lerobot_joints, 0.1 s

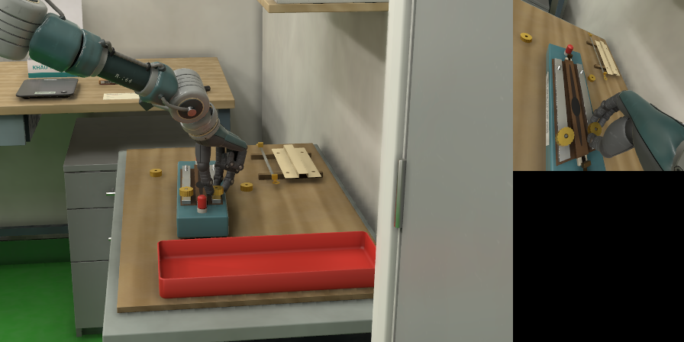R joints 62 69 -91 91 106 -32 -45, 505 -287 81, 0 -1 -100, 64 77 0, 16, tips 16 29 124, 24 59 125, 6 61 125, -10 42 56, -22 42 51. Torso joints 792. Base. Camera 415 -1785 623, 10 94 -32, 99 -11 0
{"j1.pos": 61.6, "j2.pos": 69.2, "j3.pos": -90.6, "j4.pos": 91.4, "j5.pos": 106.1, "j6.pos": -32.4, "j7.pos": -44.9, "grip.pos": 17, "thumb_x.pos": 16.3, "thumb_y.pos": 28.9, "thumb_z.pos": 124.0, "index_x.pos": 24.2, "index_y.pos": 59.4, "index_z.pos": 125.4, "middle_x.pos": 6.5, "middle_y.pos": 61.3, "middle_z.pos": 125.0, "ring_x.pos": -10.1, "ring_y.pos": 42.1, "ring_z.pos": 56.1, "little_x.pos": -22.0, "little_y.pos": 42.0, "little_z.pos": 50.7, "t1.pos": 792.2, "forward.pos": 0.0, "left.pos": 0.0, "turn_left.pos": 0.0}

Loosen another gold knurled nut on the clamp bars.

{"j1.pos": 59.4, "j2.pos": 64.1, "j3.pos": -84.3, "j4.pos": 81.2, "j5.pos": 118.7, "j6.pos": -49.9, "j7.pos": -75.7, "grip.pos": 2, "thumb_x.pos": 15.5, "thumb_y.pos": 44.9, "thumb_z.pos": 119.1, "index_x.pos": 22.7, "index_y.pos": 51.0, "index_z.pos": 122.1, "middle_x.pos": 6.0, "middle_y.pos": 52.5, "middle_z.pos": 121.4, "ring_x.pos": -10.5, "ring_y.pos": 41.7, "ring_z.pos": 56.6, "little_x.pos": -21.6, "little_y.pos": 42.1, "little_z.pos": 50.4, "t1.pos": 792.1, "forward.pos": 0.1, "left.pos": -0.1, "turn_left.pos": 0.0}
